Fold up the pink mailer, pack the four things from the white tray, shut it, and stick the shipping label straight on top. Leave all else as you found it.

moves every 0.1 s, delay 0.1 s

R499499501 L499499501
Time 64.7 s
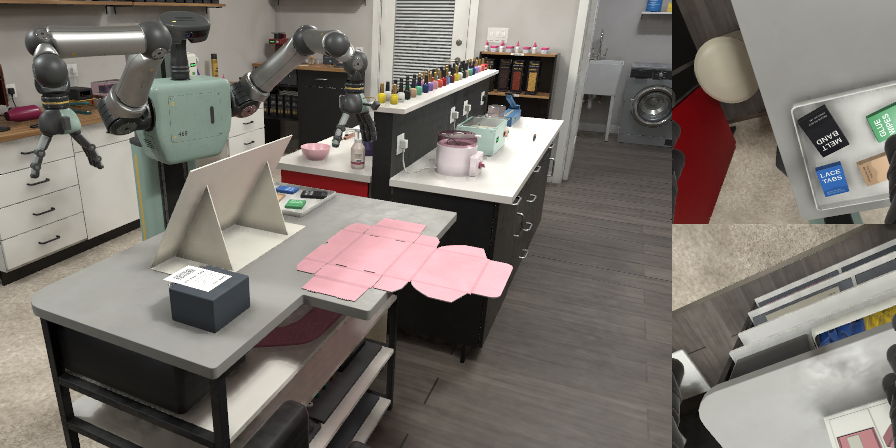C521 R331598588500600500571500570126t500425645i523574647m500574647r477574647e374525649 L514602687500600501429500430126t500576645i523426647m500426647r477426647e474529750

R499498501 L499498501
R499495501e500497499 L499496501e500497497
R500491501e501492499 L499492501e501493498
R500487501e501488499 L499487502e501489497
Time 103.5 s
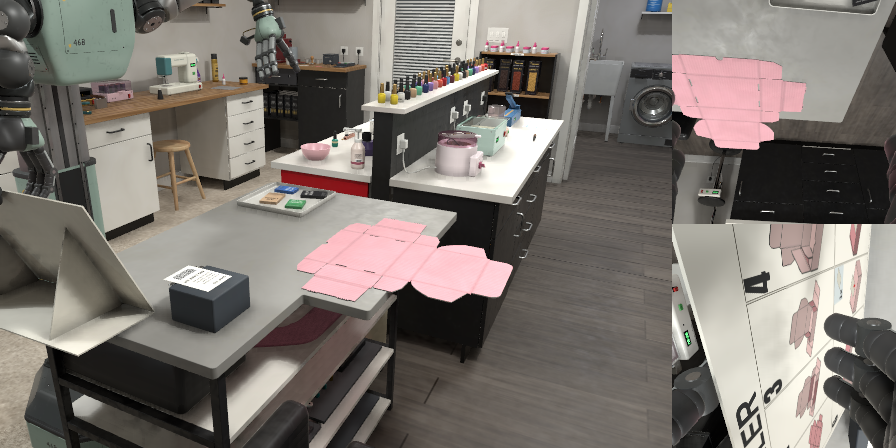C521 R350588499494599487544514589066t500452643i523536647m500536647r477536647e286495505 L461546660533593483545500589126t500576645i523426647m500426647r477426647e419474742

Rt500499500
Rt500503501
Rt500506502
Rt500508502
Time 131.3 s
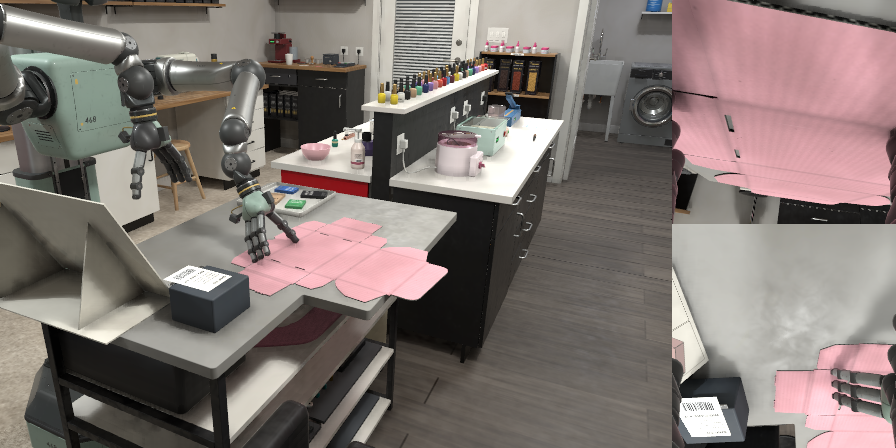C521 R397601564516598492545500590126t500424645i523574647m500574647r477574647e332510523 L460647577545583467550508586126t500576645i523426647m500426647r477426647e435551667

L490506502501501503500
Lt500494502
hold
R503501500500500499500 L496503502i500501500
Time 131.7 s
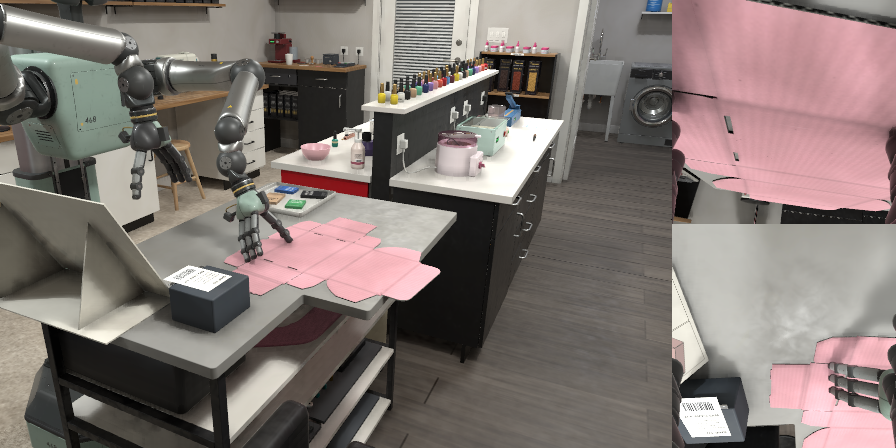C521 R397601564516598492545500590126t500424645i523574647m500574647r477574647e332510523 L459647577544584467550507586126t500576645i523425647m500426647r477426647e435550666

R519507499499501495500 L496491502
R537514497498501490500 L501479503498501501500t500495502
R546518497498500488500 L519479510496503498500t500500501
R548518497498500487500e521515503 L535488519495505497500t500503499i500499500e509494534
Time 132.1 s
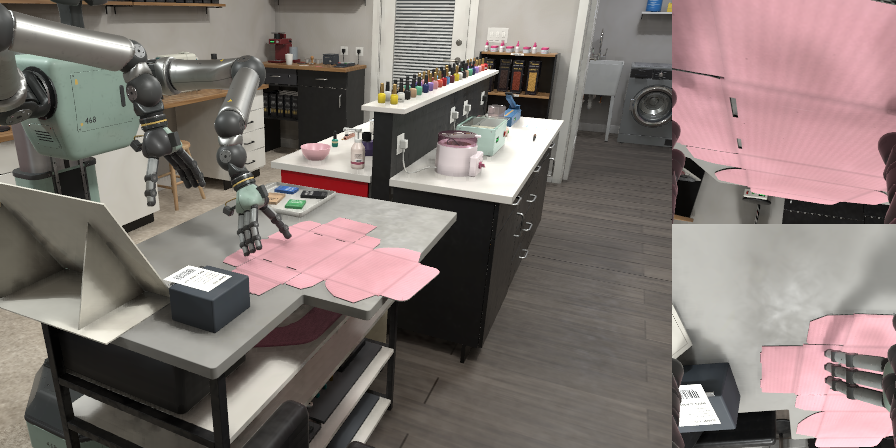C521 R411606562527596490545497589126t500424645i523574647m500574647r477574647e339515524 L461641578543583465552509585126t500572646i523427647m500426647r477426647e436547671

R548518498498501486500e521515504 L543495523494505496500t500504499e509499538
R547518497498501486500e521518503 L544495523493506495500e507503539
R546518496498500486500e521520503 L543496523493506495500t500502499e505506537
R546518496498500486500e520522504 L543496522493506496500e505507532
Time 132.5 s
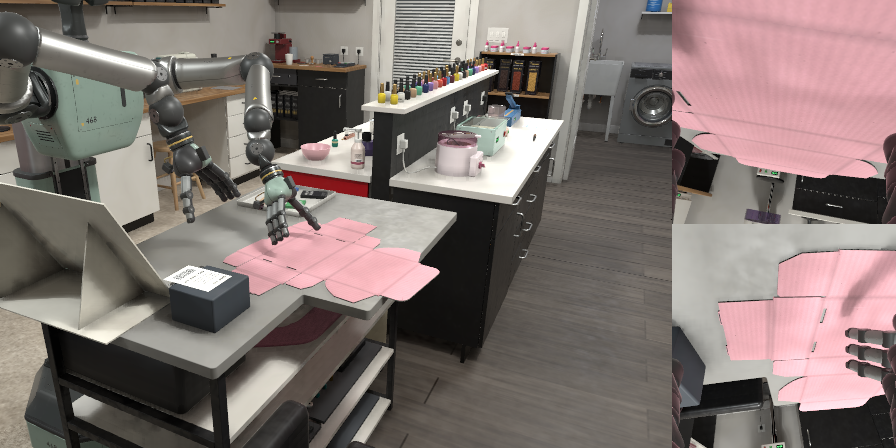C521 R434615559546588487544490589126t500424645i523574647m500574647r477574647e348521526 L483639589545576452560513579126t500575645i523426647m500426647r477426647e439547688

R547518496499501486500e521523505 L543496521493506496500e502508528
R548519495499501487500 L544495522493506495500
R548518495498500486500 L544495522494506495500
R546518495498500487500 L542497520494505495500
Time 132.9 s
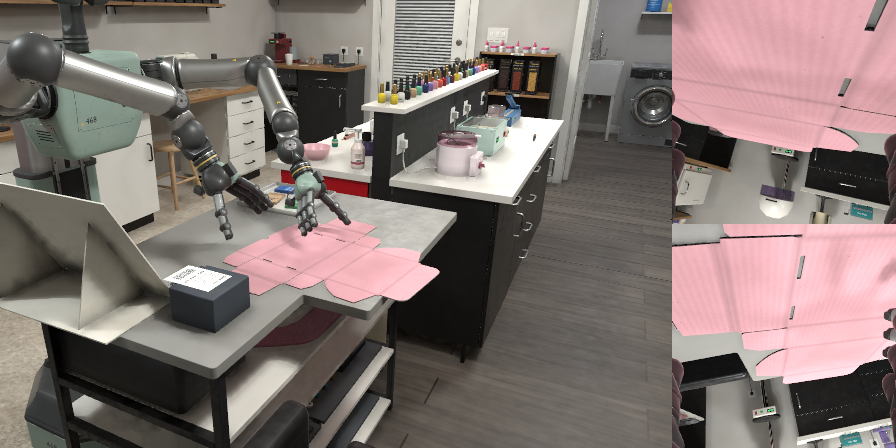C521 R456623557561577484543484589126t500424645i523574647m500574647r477574647e356531529 L502638598545568442568516571126t500576645i523426647m500426647r477426647e440551700

R538519493499500490500e517524508 L533503509495503497500
R531520489499500493500e515522508 L524508499498502498500
R526520486e512521507 L516511491
R522521485e513522508 L512512491
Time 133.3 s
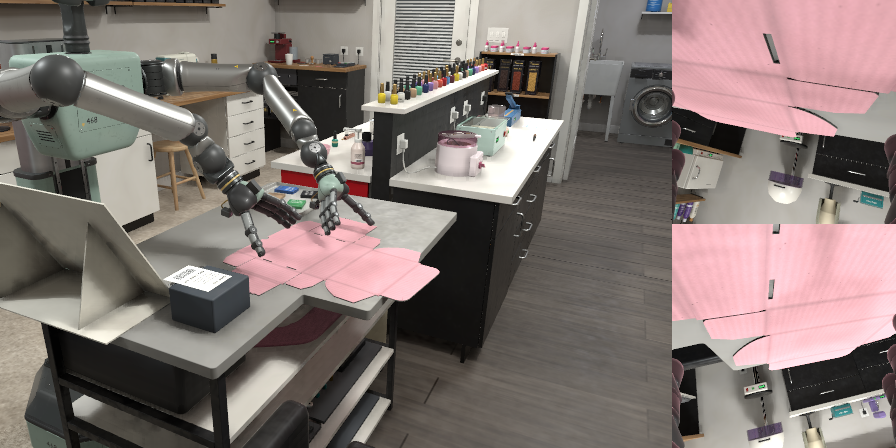C521 R468631553567573483542483589126t500424645i523574647m500574647r477574647e363541532 L512641598545565439571517569126t500576645i523426647m500426647r477426647e440557697

R521521485e512521509 L506513495
R521520486 L501512499
R518519488e511526508 L499507501
R514518491e507527506
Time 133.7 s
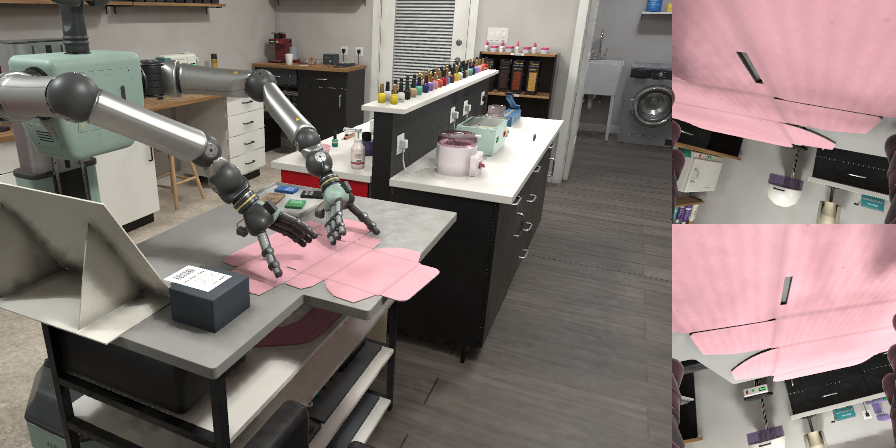C521 R478641546567573483542483589126t500424645i523574647m500574647r477574647e367550535 L514646596545565439570517569126t500576645i523426647m500426647r477426647e440561693

R507516494e505523504
R502512497e503516503
R498508499e502509502
Re502506501
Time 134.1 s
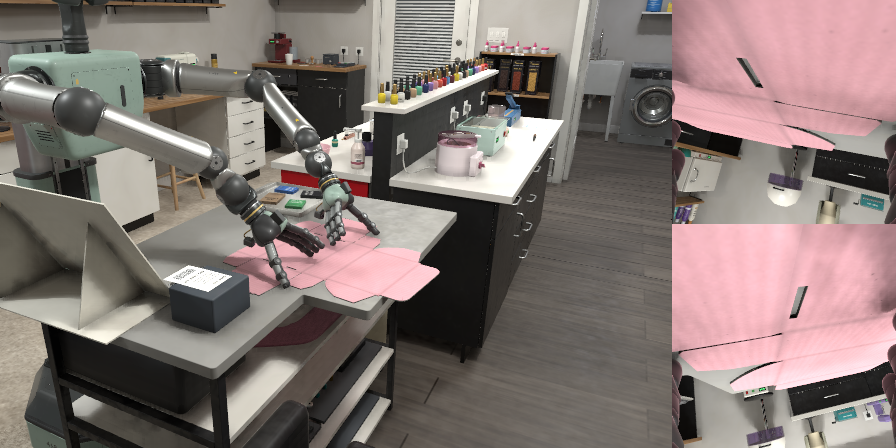C521 R480644545567572482542484589126t500424645i523574647m500574647r477574647e369555537 L514646597545565439570517569126t500576645i523426647m500426647r477426647e440561693

R498507499
hold
Rt500502501
hold
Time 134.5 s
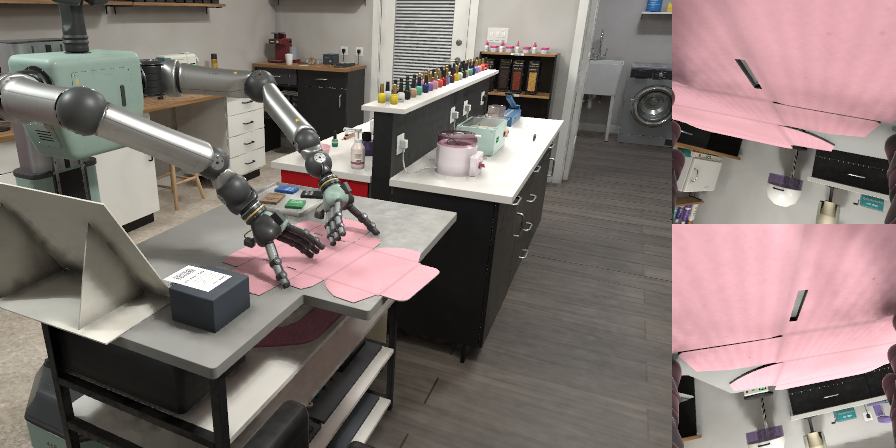C521 R480644545567572481542485590126t500423645i523574647m500574647r477574647e369555537 L514646596545565439570517569126t500576645i523426647m500426647r477426647e440561693

L499499498
hold
Rt500503501 L499499498
hold
hold
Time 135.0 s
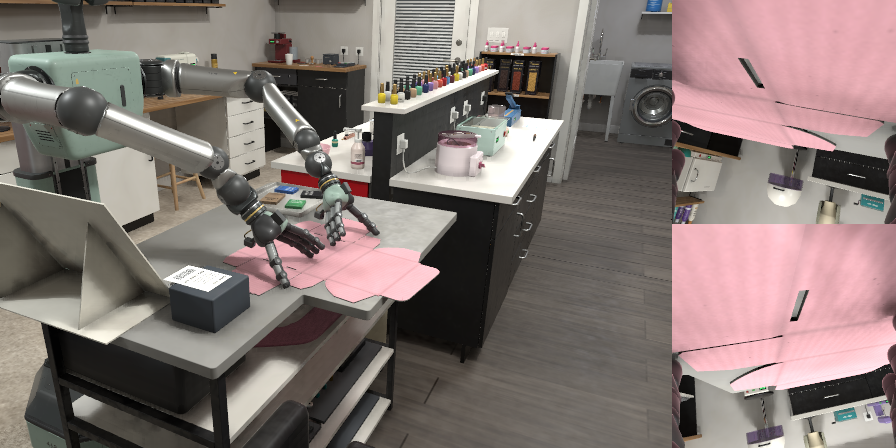C521 R480644545567572481542485589126t500424645i523574647m500574647r477574647e369555537 L514646596545565439570517569126t500576645i523426647m500426647r477426647e440561693

hold
R494503503504500500500 L494501500501500502500
R490500506505500501500 L488502500502500503500
R484499507505502502500 L486501499502501502500
R479500506504504502500 L485501499501503502500
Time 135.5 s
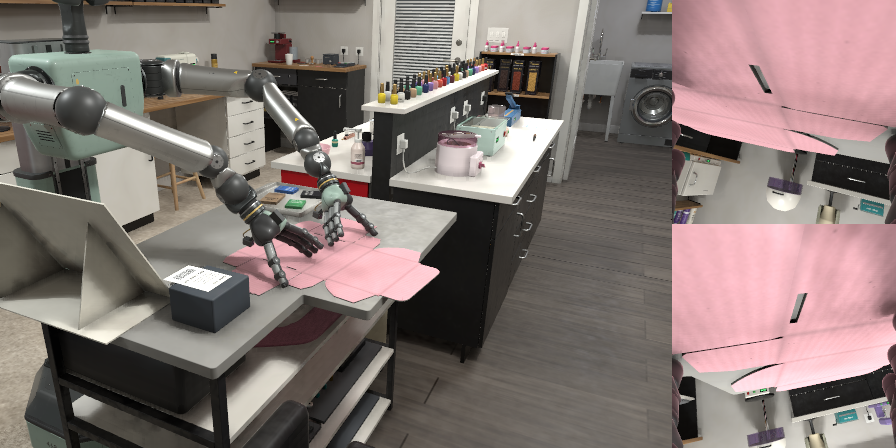C521 R478644546565573482543484589126t500424645i523574647m500574647r477574647e368553535 L511646596543567440570517569126t500576645i523426647m500426647r477426647e440559694

R477500505504505502500 L485501499501505502500
R478500504504505503500 L485501499501505502500t500498501
R479501504503505503500 L485501499501504502500e500496499
R480501504503504502500e498497496 L486500500501503502500
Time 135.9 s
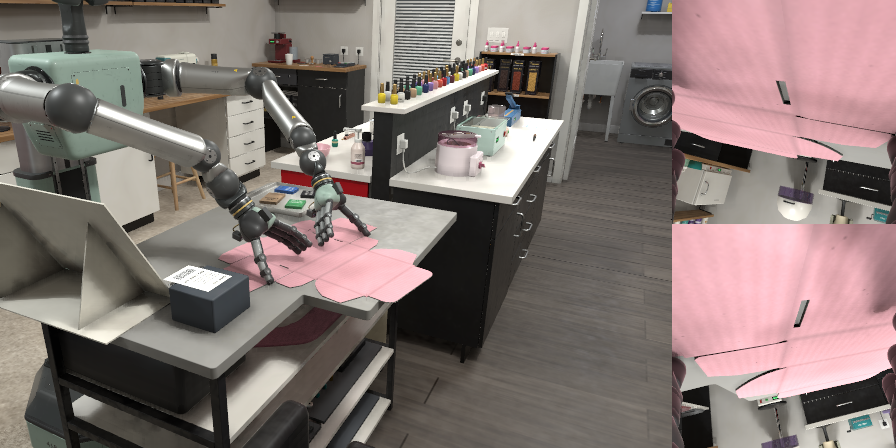C521 R469643548562576480549482585126t500426645i523574647m500574647r477574647e365552532 L505646595539569438574517565126t500577644i523426647m500426647r477426647e440557695

R481501504503503502500t500499500 L486500501501502502500t500497501
R481501504503503502500 L486500501501502503500
R481501505502503502500 L486500501501502503500t500497501
R481501504502503502500 L485501501502502503500
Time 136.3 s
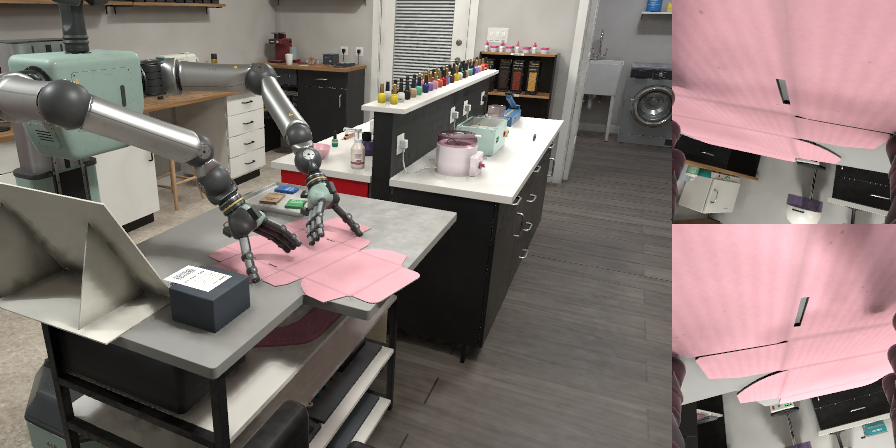C521 R462643550559578480553482583126t500425645i523574647m500574647r477574647e363550530 L500646595535571439576517563126t500576645i523426647m500426647r477426647e440555696

R481501504503502503500t500500499 L483501502502501503500e500502504
R479501505503501503500 L481501504503500504500e500504506
R479501506503501503500 L480501505503500504500
R481501505503501503500t500499500 L481501505503500504500
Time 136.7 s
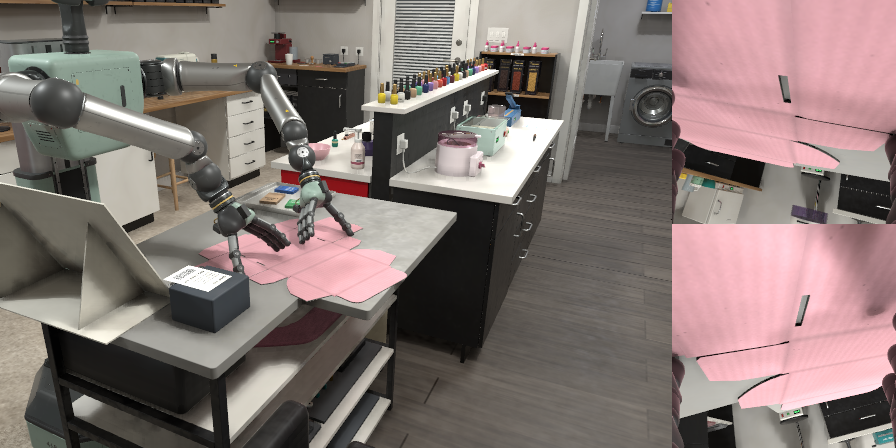C521 R454643552555581480555482582126t500425645i523574647m500574647r477574647e360549528 L493646597532574441576517563126t500576645i523426647m500426647r477426647e440554699

R487501503t500499500 L487501503t500498502
hold
R497501501
Lt500497501
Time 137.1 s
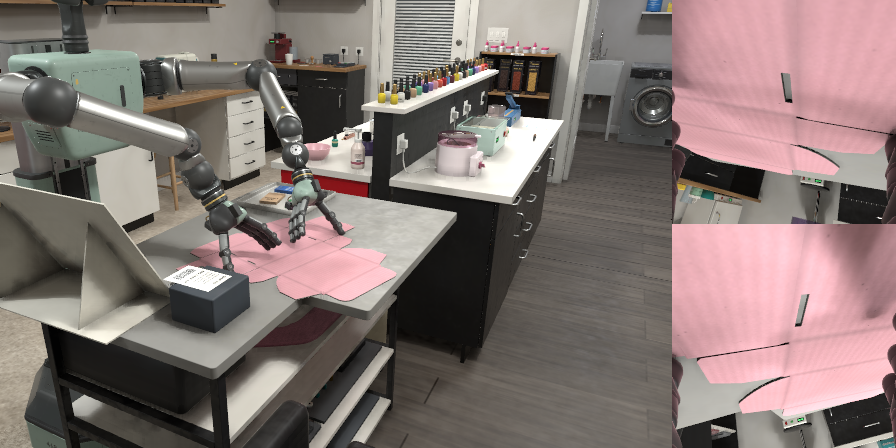C521 R451643553553582481556482581126t500424645i523574647m500574647r477574647e359548527 L489646598530576443576517563126t500576646i523426647m500426647r477426647e440553700

R497501500 L498501500
R493501495502500501500 L494501495500500502500t500498500
R489500489503501502500 L490501489501500503500
R487500486e489497491 L487501485501500503500
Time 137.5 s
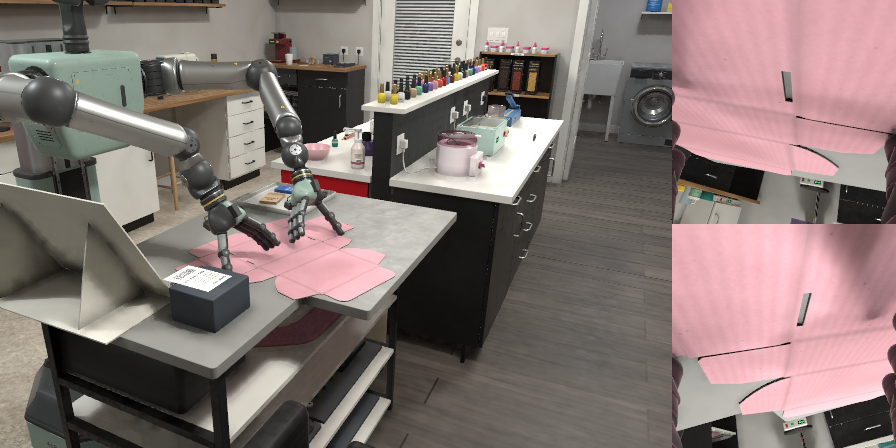C521 R449643551552584482556482581126t500424645i523574647m500574647r477574647e357548525 L487646596529577444575518563126t500576645i523426647m500426647r477426647e440553698

R487501486502500501500 L486501485501499502500
R486501485502500502500 L485501486501499502500t500496501
R485501486502500502500 L484501486
R485501486502500502500 L484501486500500502500
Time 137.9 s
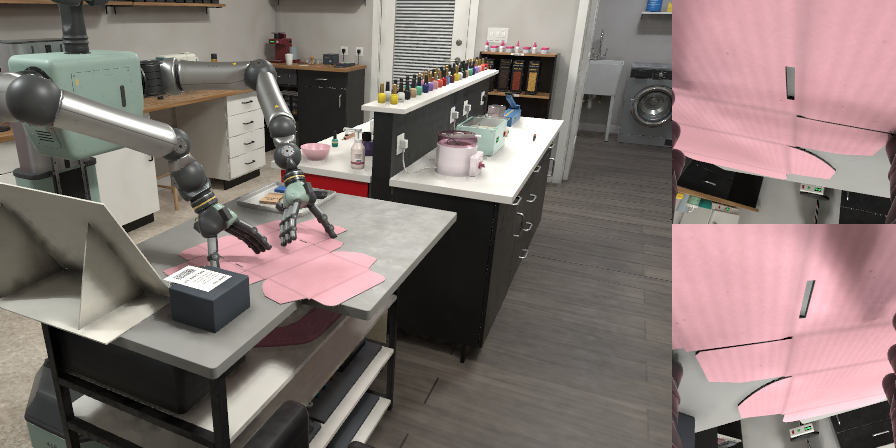C521 R443643545550585484557482580126t500424645i523574647m500574647r477574647e352547521 L481646589529579446574517565126t500576644i523426647m500426647r477426647e440553693

R485501487502499502500 L484501489501499502500
R485500494503498502500t500500501 L483501497501498503500
R486500502503498502500 L482501506502497504500t500496502e500496499
R487500507502497502500 L481501511502496504500
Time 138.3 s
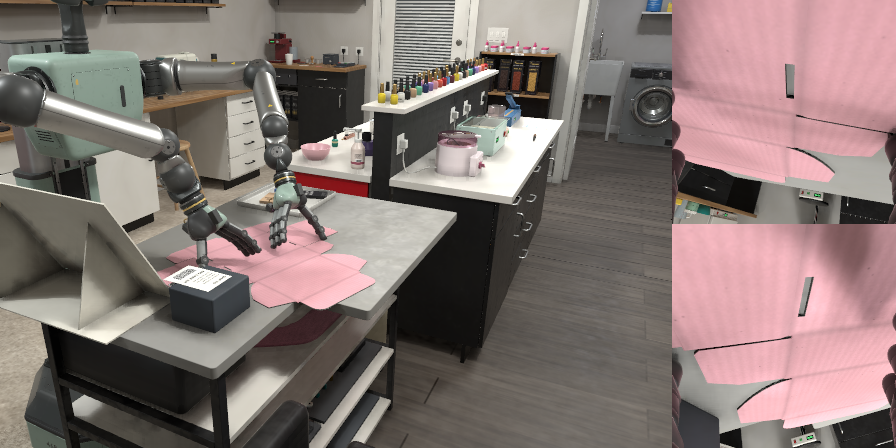C521 R438643543547587487555482581126t500423645i523574647m500574647r477574647e347546517 L475646588528581449572518567126t500575645i523426647m500426647r477426647e440551691

R487500508502497503500t500502501 L482501512502496504500
R487500508502497503500t500502500 L482502513502496504500t500498501
R488500508502497502500t500502500 L482502512502496504500
R489500508503496503500e497496499 L482502513502496505500
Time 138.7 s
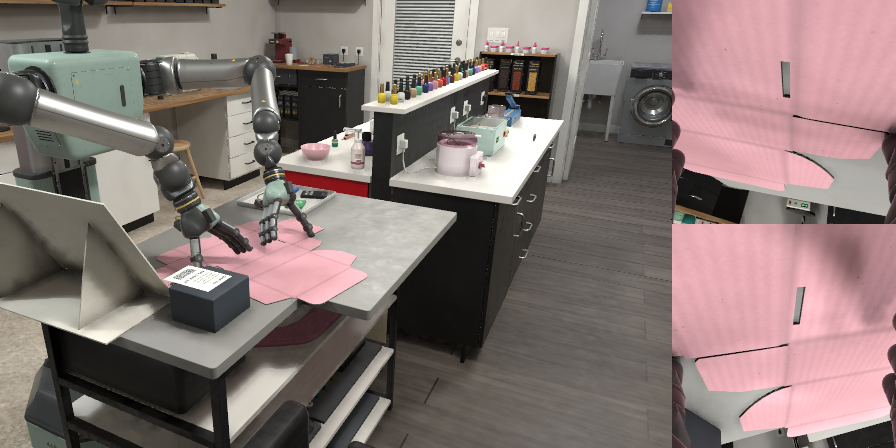C521 R433643546545589491552482584126t500424645i523574647m500574647r477574647e345546516 L468645593528584453568518571126t500574645i523426647m500426647r477426647e440550694

R490500508503496503500t500502500e499497500 L482502513503495505500t500499501
R491500509502496503500t500502500 L482502514503494505500
R491500509502496503500 L482502514502495505500e500497502
R491500509503496503500 L482502514502495506500t500499500
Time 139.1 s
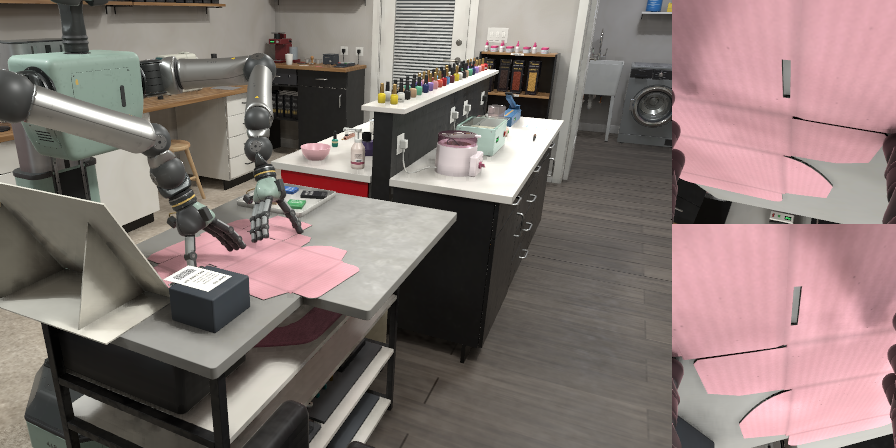C521 R429643549541591496547483586126t500425645i523574647m500574647r477574647e344544516 L461645598526587459562518577126t500575646i523426647m500426647r477426647e440548696

R490500509503496503500 L481502514503494506500
R490500509502496503500 L482503514503494505500t500499500
R491500508502496503500 L483503513502495505500t500499500
R494500505t500501501 L489502509t500500501
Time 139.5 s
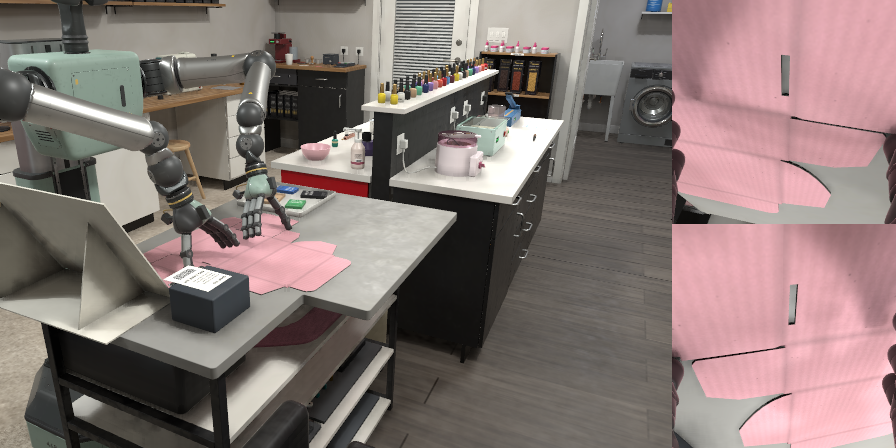C521 R425643553536593501542482589126t500425644i523574647m500574647r477574647e343543516 L453645604524591465555517582126t500575645i523426647m500426647r477426647e440546697

L495502504t500500501
R499500501501500500500
L499502501
Lt500498500 B499500500
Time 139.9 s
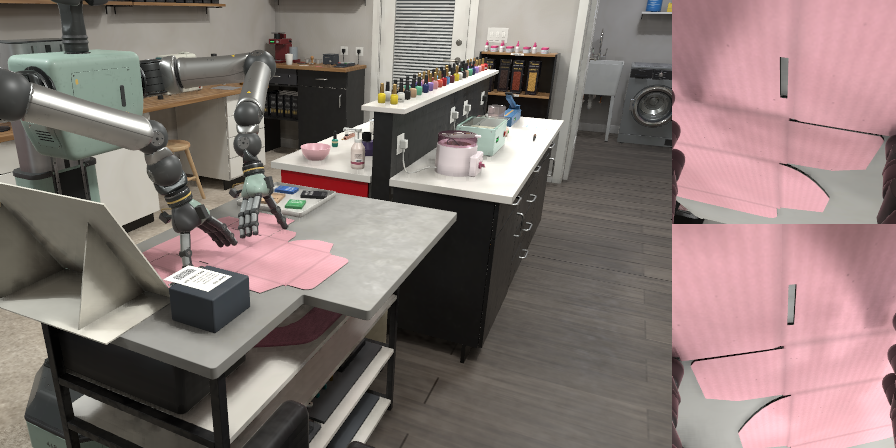C521 R425643553536593502542482589126t500425645i523574647m500574647r477574647e343543516 L453645605523591465554518582126t500577645i523426647m500426647r477426647e439546697

L499502501499499501500 B491500500
B477500500
Rt500501501 Lt500497500 B461500499
B451500499
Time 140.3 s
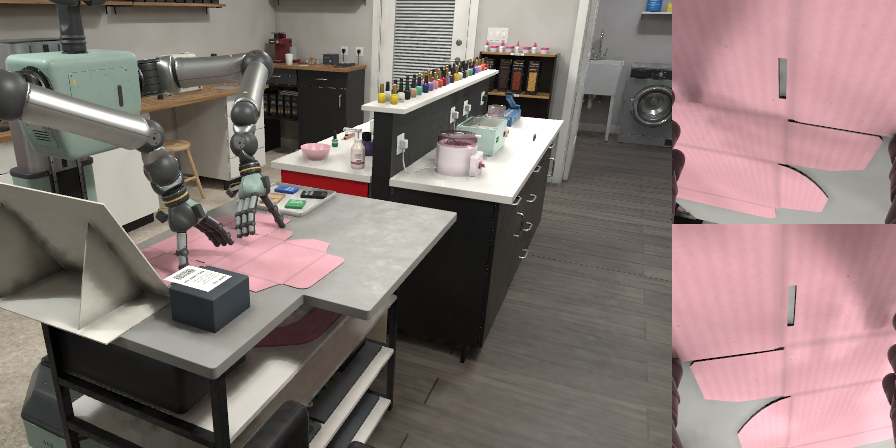C521 R418644557535594501542483589126t500424645i523574647m500574647r477574647e335543520 L446646608524591466554517582126t500578644i523426647m500426647r477426647e431546701

Lt500495501 B447500500
B448500500
B458500500
Lt500498501 B471500499
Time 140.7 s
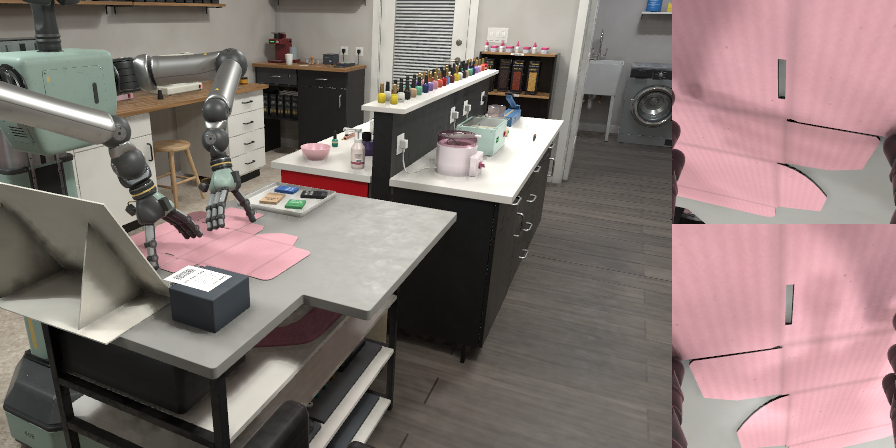C521 R396643567536593502542482589126t500425646i523574647m500574647r477574647e315544529 L425645619524591465554518582126t500574644i523426647m500426647r477426647e412547711

R503502499 Lt500499501 B487500500
hold
Rt500500499 Lt500500501
hold
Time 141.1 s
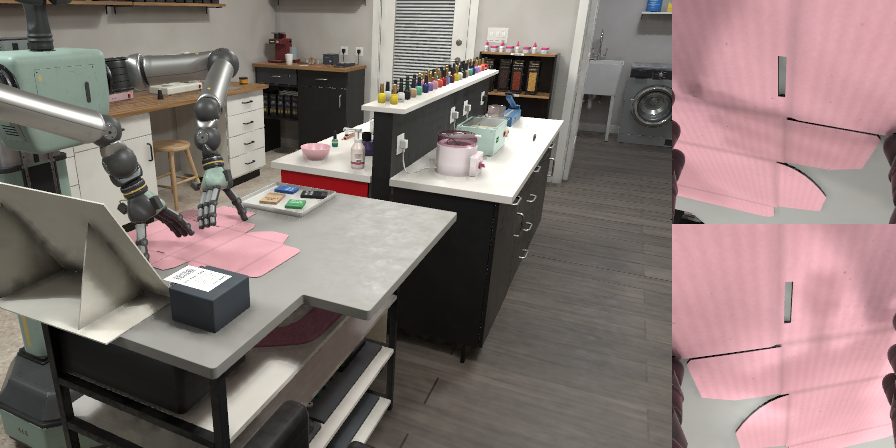C521 R395643568535594502543482589126t500424645i523574647m500574647r477574647e313543531 L423645619524591466553517583126t500576644i523426647m500426647r477426647e409546711

hold
hold
hold
hold
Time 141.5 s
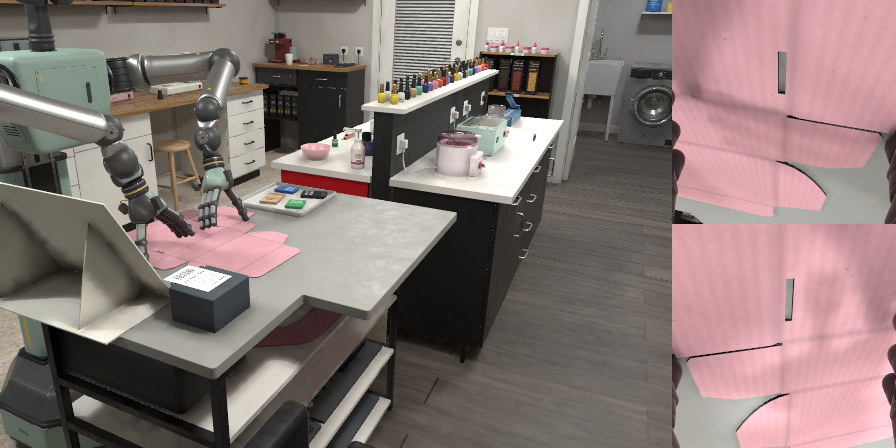C521 R394643568536593502542482589126t500424644i523574647m500574647r477574647e313543531 L423645619524591466554517583126t500576645i523426647m500426647r477426647e410546711

R498499501500500500500t500501501 L494500504500500500500
R496500502 L488500507
R495500503t500501501 L485500509
R495500503 L485500509
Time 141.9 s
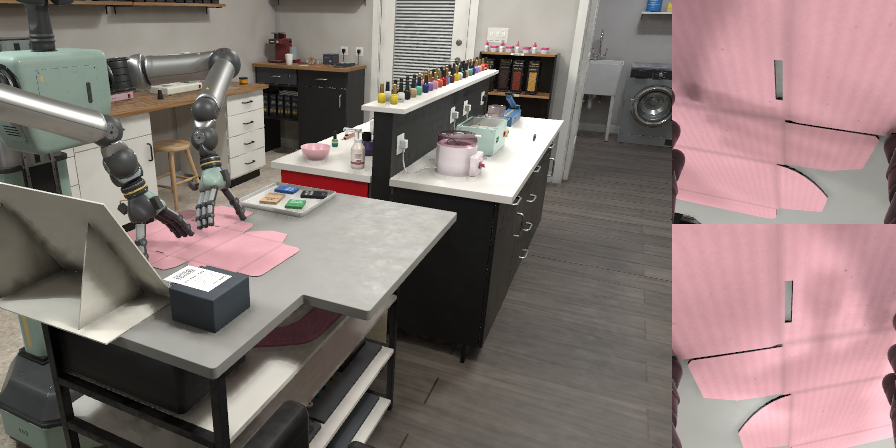C521 R393644569535593501542483589126t500424645i523574647m500574647r477574647e312543531 L418645622524591466554516583126t500575645i523426647m500426647r477426647e409546713

R495500503t500502501 L485501509
R496500502 L486501508
R497500501 L491501505
L496501503
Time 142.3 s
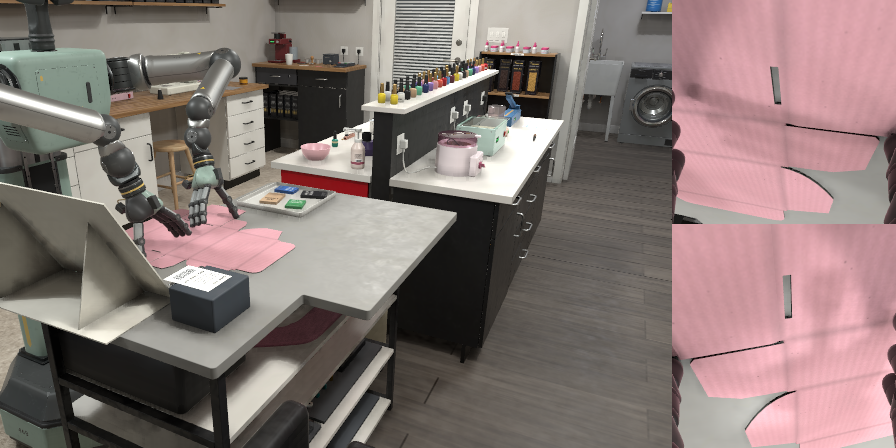C521 R392644569536593501542483589126t500424645i523574647m500574647r477574647e312543530 L414645625524591466554516582126t500575645i523426647m500426647r477426647e409546715

hold
L499501501
hold
R499496501e501497500 L499496501e500495500
R499488501e501488500 L499488501e500487500
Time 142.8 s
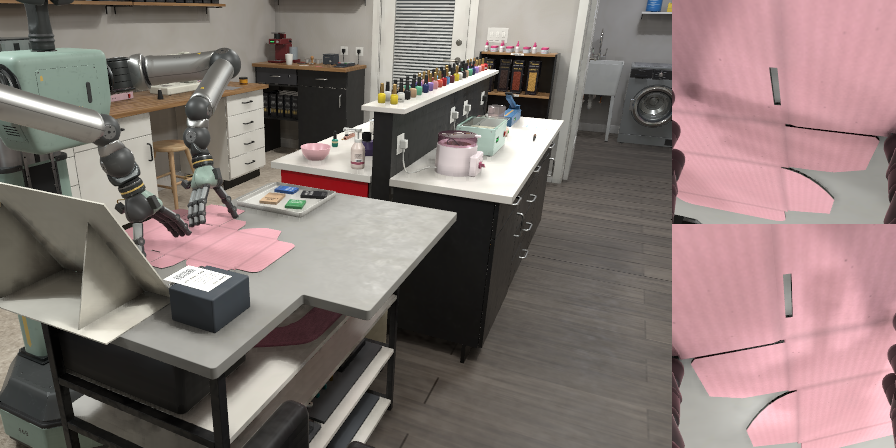C521 R392643569535594501542483589126t500425645i523574647m500574647r477574647e312543530 L414645625524591466554516583126t500575645i523426647m500426647r477426647e409545715

R500478501t500500499e501480500 L499478500t500501500e500480500
R499473501t500499500e500477500 L499473500t500501500e500477501
R499472500e500477500 L499472500e500477500
R500474500t500499500e501477501 L499474501e500477500
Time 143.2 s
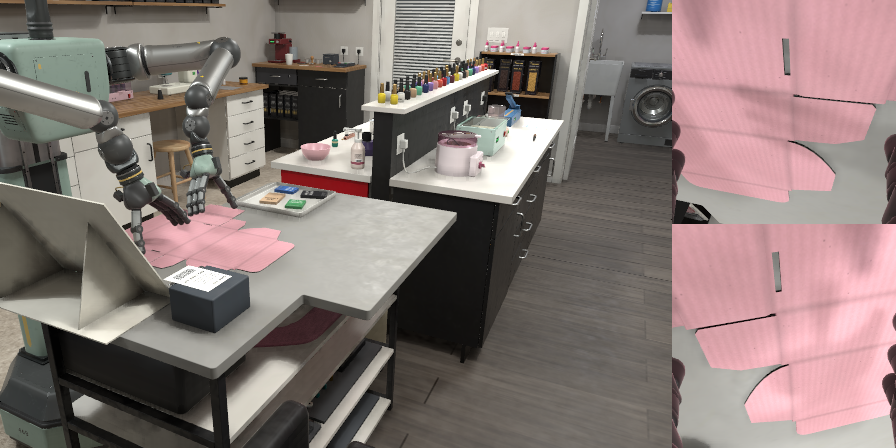C521 R392633570536593502542482589126t500424645i523574647m500574647r477574647e311533530 L414634625524591466554517583126t500576645i523426647m500426647r477426647e409535716

R500478500e502479501 L500478501e500479499
R499485501e503484501 L500486500e501484498
L499495500
hold
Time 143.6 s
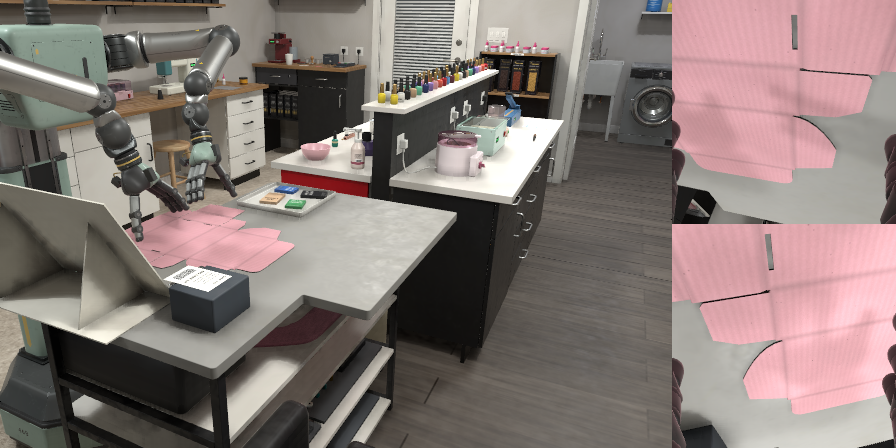C521 R392626570536593502542482589126t500424645i523574647m500574647r477574647e312526530 L414628625524591466554517583126t500576645i523426647m500426647r477426647e409528715

hold
hold
hold
R486494508499500507500 L487492511502494505500t500497500i500503500m500503500r500503500
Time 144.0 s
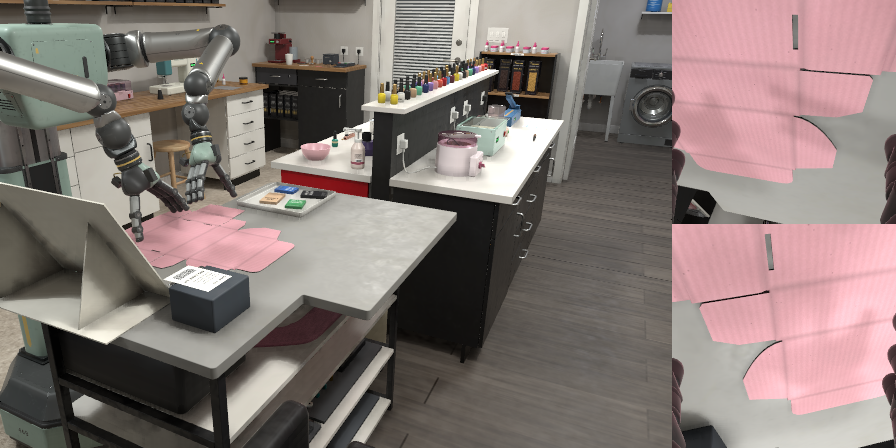C521 R392626570536593502542482589126t500424645i523574647m500574647r477574647e312526530 L414628625524591466554517583126t500576645i523426647m500426647r477426647e409529715

R473489515499499513500 L475485520503489510500t500494500i500506500m500506500r500506500
R467487519499499516500 L470483524504488512500t500491500i500509500m500509500r500509500
R467487519498500516500e516484514 L469484525505487512500t500490500i500510500m500510500r500510500e497487506
R467488518498500517500e517483516 L470483524505487513500t500491500i500510500m500510500r500510500
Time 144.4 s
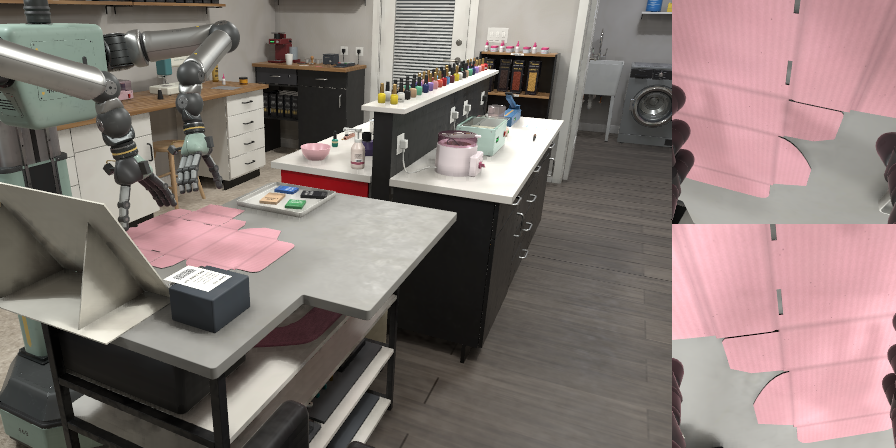C521 R379622577515599501544492589126t500424645i523574647m500574647r477574647e316520534 L402622634514596474535520591114t500567646i523435647m500435647r477435647e408524719

R469489516499499516500 L470483524505487513500t500492499i500510499m500511499r500511499
R480492511499499510500 L470484524505487513500t500493499i500510500m500511500r500511500
R492497504500500504500 L472485522504488512500t500494499i500510500m500511500r500511500
L481490514503492508500t500494499i500511500m500511500r500511500
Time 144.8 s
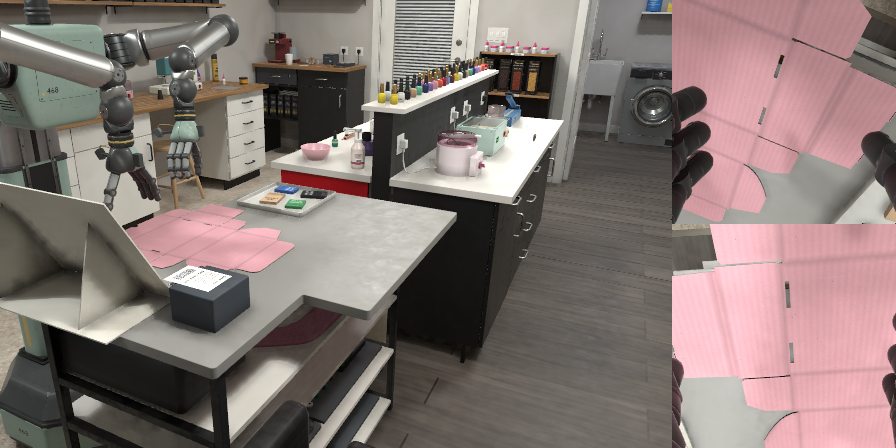C521 R371619581501600500544500590126t500424645i523574647m500574647r477574647e320517538 L390615644500598481514518597093t500559645i523447647m500448647r477448647e407521725

Lt500493500i500511500m500512500r500512500
Lt500491500i500511500m500512500r500512500
Lt500490500i500511500m500512500r500512500
L499499500t500490500i500512500m500512500r500512500
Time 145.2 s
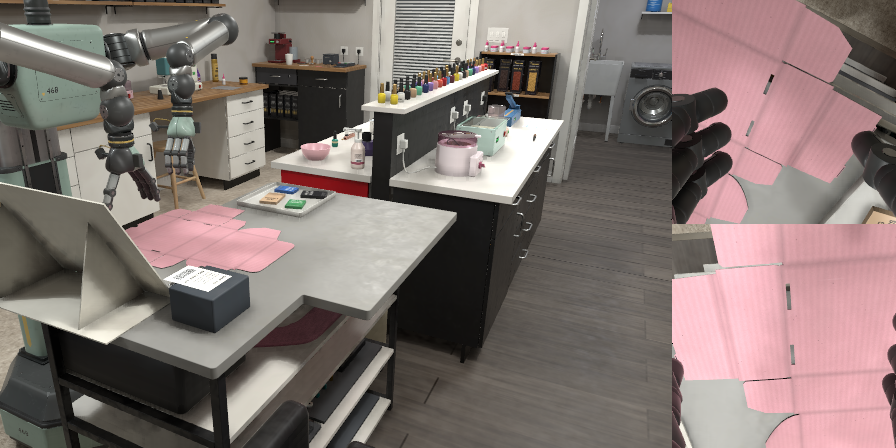C521 R371619581500600500545500590126t500424645i523574647m500574647r477574647e320517538 L388615645498599483511517598071t500551645i523460647m500462647r477462647e407520725

Lt500490500i500512500m500512500r500512500
L498498501t500490500i500512500m500510500r500510500
Lt500490500i500505500m500505500r500505500
L499499501t500489500i500505500m500504500r500504500
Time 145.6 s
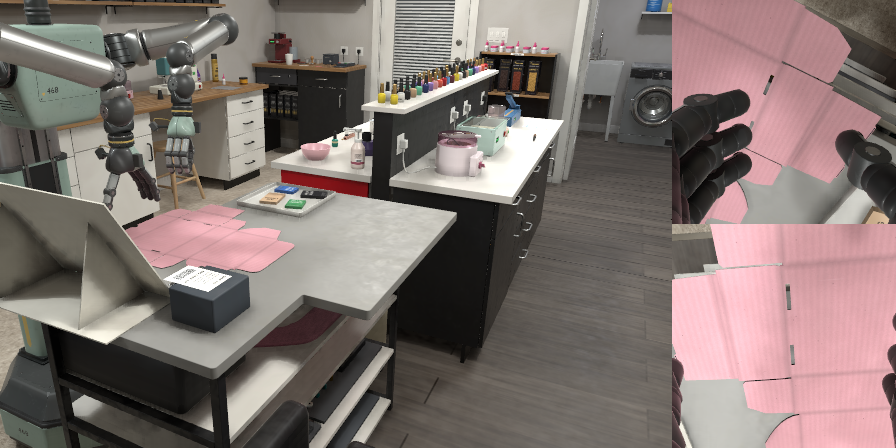C521 R371619581500600500544500590126t500424645i523574647m500574647r477574647e320517538 L388614646498599483511517598049t500540645i523473647m500474647r477474647e407520725

Lt500489500
Lt500495500i500501500m500501500r500501500
Lt500494499i500505499m500504499r500504499
Lt500498500i500501500m500501500r500501500
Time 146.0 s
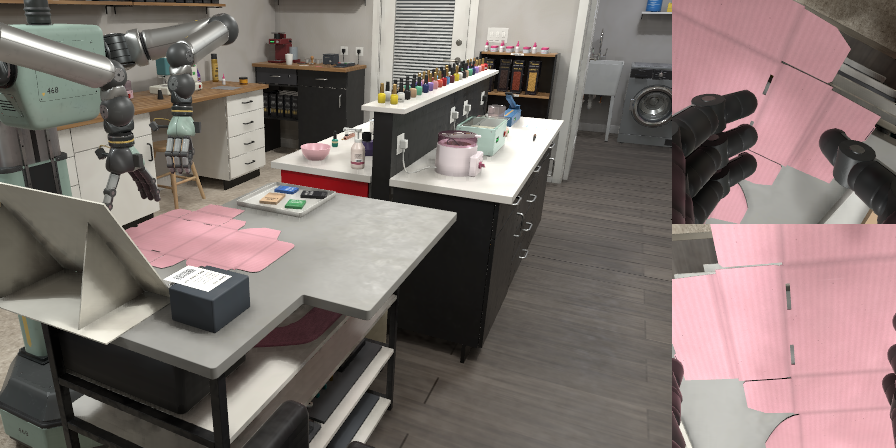C521 R371619581500600500545500590126t500424645i523574647m500574647r477574647e320517538 L388614646498599483511517598037t500531645i523476647m500476646r477476646e407520726

Lt500495500m500499500r500499500 B496498500
Lt500495499i500502500m500501500r500501500 B485493501
Lt500489497i500505499m500505499r500505499 B472487502
Lt500498500i500499500m500499500r500499500 B465483503
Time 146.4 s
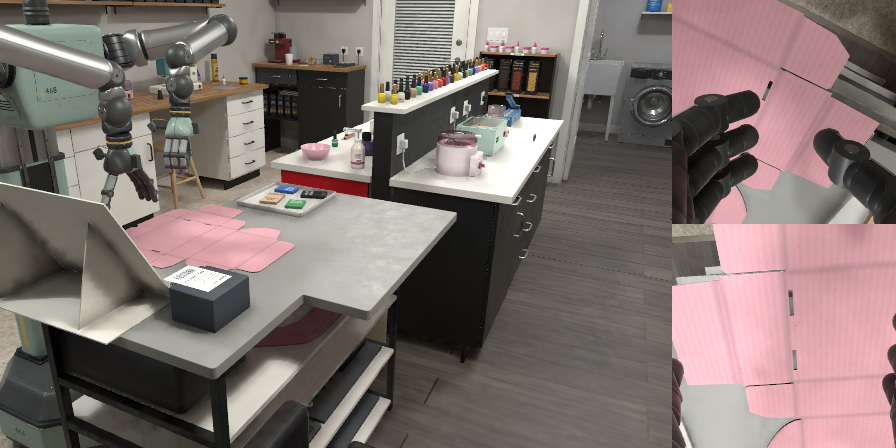C521 R363620582500600500544500590126t500424645i523574647m500574647r477574647e313517538 L380615647498598483510517598028t500524644i523479646m500478646r477478646e400520726

B468484502
B480490501
R505502499500500501500
R509503500
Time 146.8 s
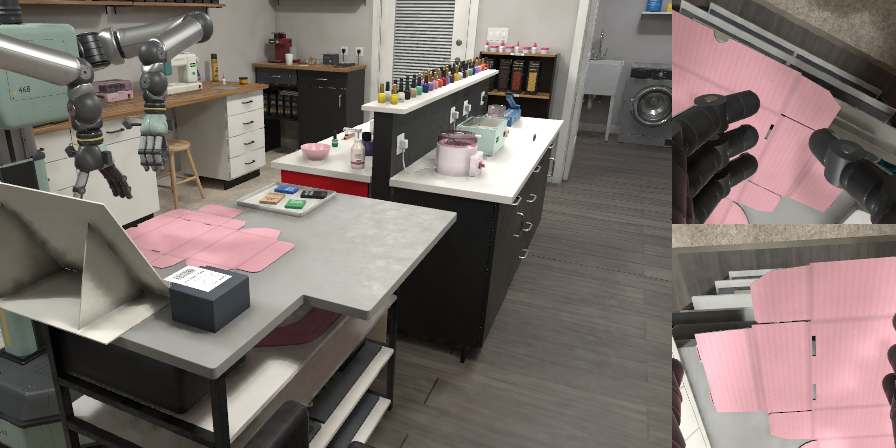C521 R352619582501600500544499590126t500424645i523574647m500574647r477574647e304517538 L369613646499599483510517598032t500526645i523476647m500476646r477476646e389520726

hold
hold
hold
hold
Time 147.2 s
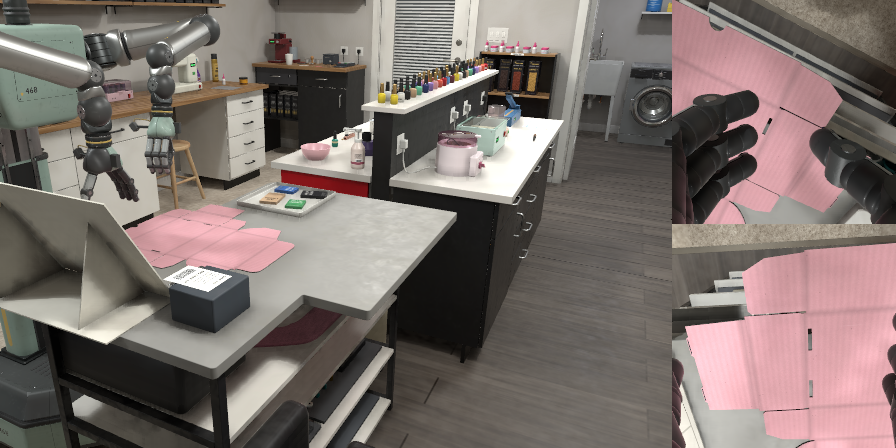C521 R355619582500600500544500590126t500424645i523574647m500574647r477574647e305517538 L372614647498598483510517598033t500526645i523476647m500475646r477475646e390520727

hold
hold
hold
hold
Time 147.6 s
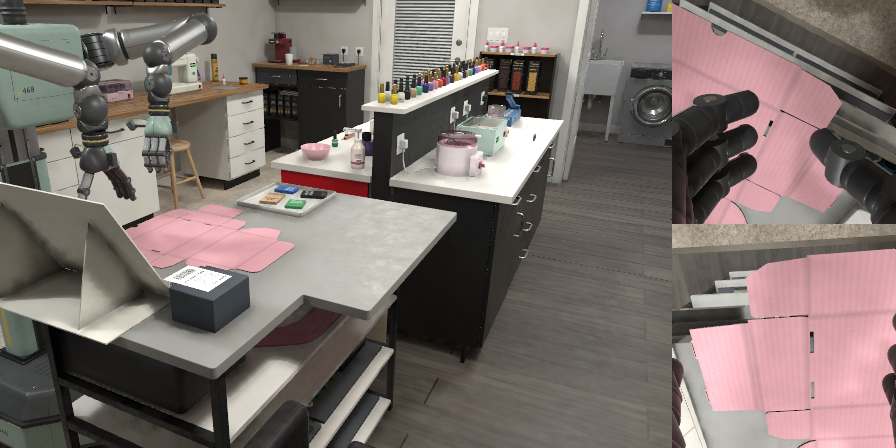C521 R355619582500600500544500590126t500424645i523574647m500574647r477574647e304517538 L372614647498599483510517598033t500526645i523476647m500475646r477475646e390520727

Lt500503501i500496501m500498501r500496501
Lt500514504i500483503m500486504r500481504
Lt500528505i500453500m500468504r500453500
Lt500541501i500439491m500459500r500439491
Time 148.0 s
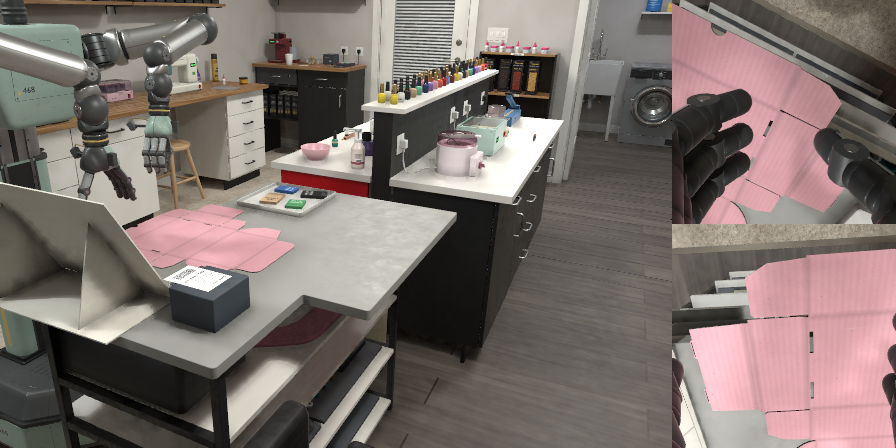C521 R355619582500600500544500590126t500424645i523574647m500574647r477574647e304517538 L372614647498599483510517598056t500536648i523459650m500463650r477457650e390520727

Lt500537498i500444484m500465497r500446484
Lt500525496i500463481m500478496r500464482
Lt500514496m500489497r500482487
Lt500510497i500490492r500491492
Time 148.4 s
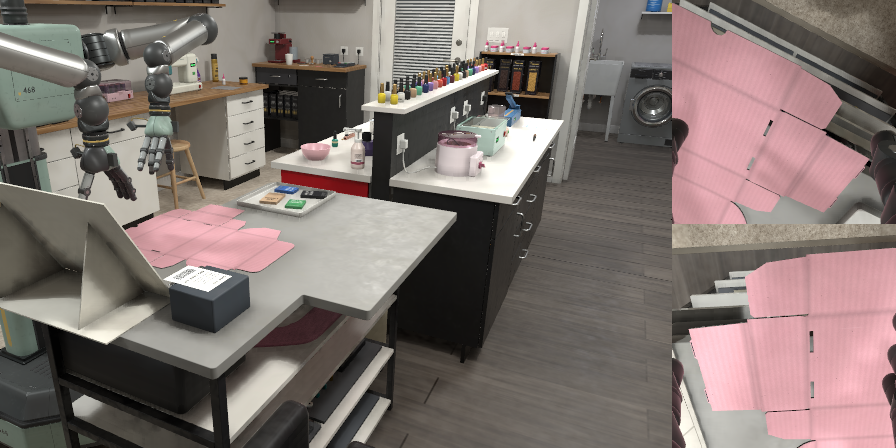C521 R355619582500600500544500590126t500424645i523574647m500574647r477574647e304517538 L372614647498599483510517598126t500571647i523401632m500427647r477401633e390520727

Lt500506498
R507505499 Lt500503499r500497498
R521514496499500499500 Lr500498498
R531521494499500498500 Lr500496496
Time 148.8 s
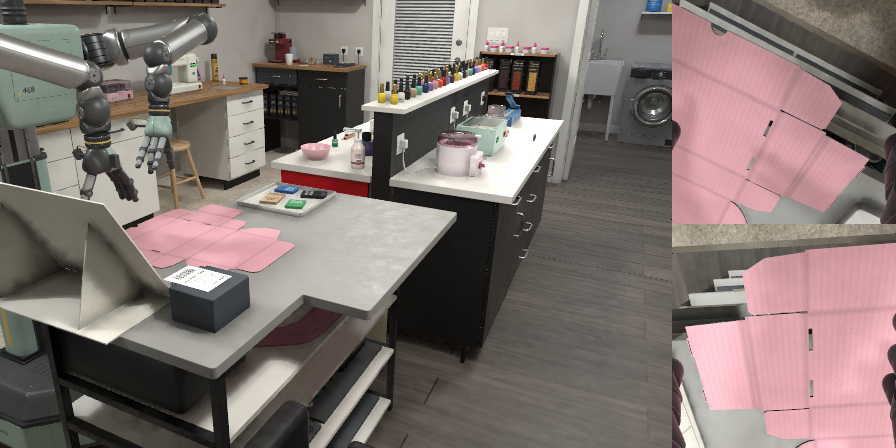C521 R359622581500600500544500590126t500424645i523574647m500574647r477574647e307519540 L372614647498599483510517598126t500576645i523397629m500426647r477400632e390520727

R536524493499500497500
R535523494499500497500
R534523494499500497500e521516517
R533523494499500497500e521515519
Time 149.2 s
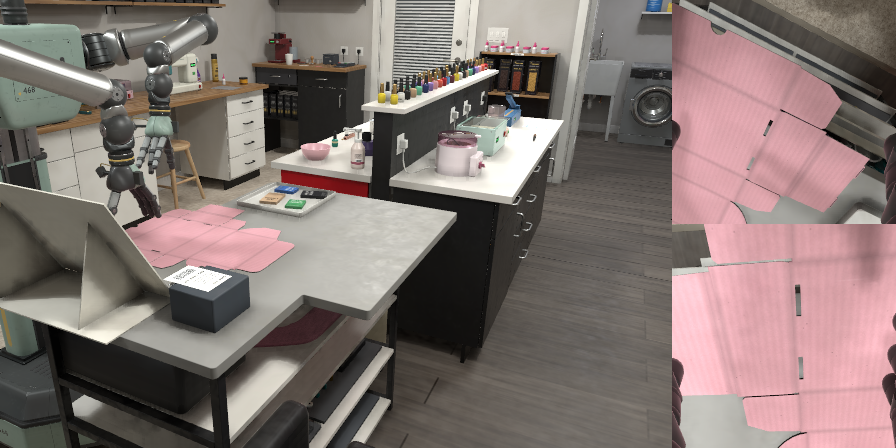C521 R376634578504600498544500590126t500424645i523574647m500574647r477574647e316526546 L372614647498599483510517598126t500575645i523397629m500426647r477398629e390520727

R533523494499500497500
R525521495499500498500
R512519497
R501516500
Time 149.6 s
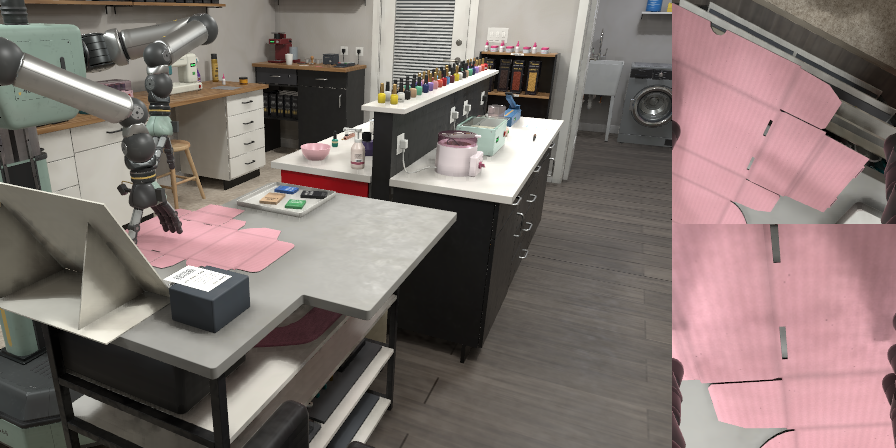C521 R385642576505600497544500590126t500424645i523574647m500574647r477574647e322533552 L372614647498599483510517598126t500575645i523397629m500426647r477398629e390520727

R498516501
R498512500
hold
hold
